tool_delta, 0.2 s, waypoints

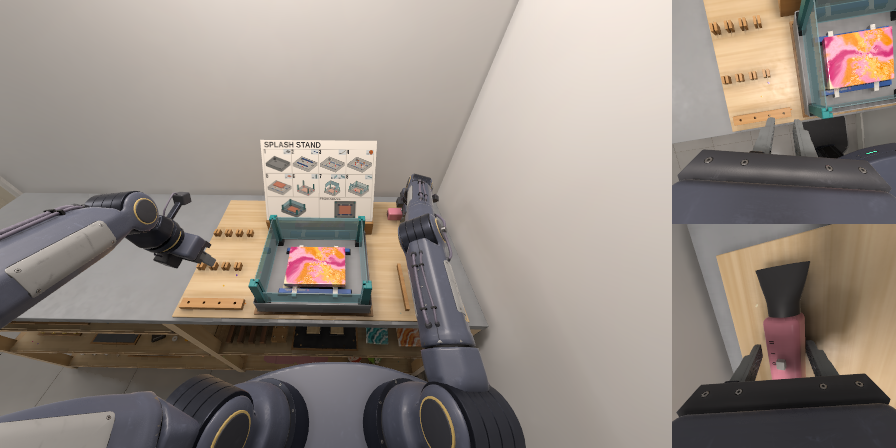R 293 693 711, 1 94 34, -1 34 -94, 63. L -328 468 314, 6 97 25, 97 0 -26, 26. Base. Head 0 47. Camera 729, 0 73 68, 100 0 0

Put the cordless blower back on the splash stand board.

R501489503506500500499 L500500500 B500500500
